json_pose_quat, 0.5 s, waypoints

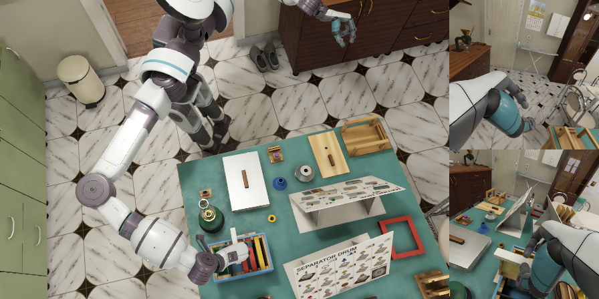R 429 -669 245, -12 25 -96, 89 45 1, 4, tips 25 40 133, 27 75 136, 9 55 79. L 621 371 340, 50 -49 -71, -71 -70 -2, 6, tips 29 -36 154, 30 -81 155, 7 -43 95. Base. Camera 538 -828 1661, -19 35 -92, 94 33 -7
{"right": {"position": [0.429, -0.669, 0.245], "rotation": [0.116, -0.517, -0.845, -0.077], "gripper": 0.004, "thumb": [0.025, 0.040, 0.133], "index": [0.027, 0.075, 0.136], "middle": [0.009, 0.055, 0.079]}, "left": {"position": [0.621, 0.371, 0.340], "rotation": [0.136, 0.853, -0.360, 0.353], "gripper": 0.006, "thumb": [0.029, -0.036, 0.154], "index": [0.030, -0.081, 0.155], "middle": [0.007, -0.043, 0.095]}, "base": [0.000, 0.000, 0.000]}

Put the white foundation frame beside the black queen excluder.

{"right": {"position": [0.434, -0.704, 0.236], "rotation": [0.115, -0.518, -0.845, -0.072], "gripper": 0.000, "thumb": [0.027, 0.050, 0.128], "index": [0.029, 0.065, 0.131], "middle": [0.009, 0.056, 0.079]}, "left": {"thumb": [0.030, -0.036, 0.154], "middle": [0.007, -0.043, 0.096]}}
